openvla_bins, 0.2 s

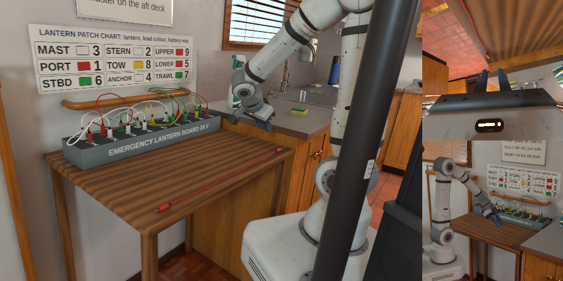R 189 -50 989, 42 52 74, -65 -40 65, 23. Base. Camera 392, 6 -94 -33

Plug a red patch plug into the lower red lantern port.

148 147 144 127 119 102 53 128 128 128
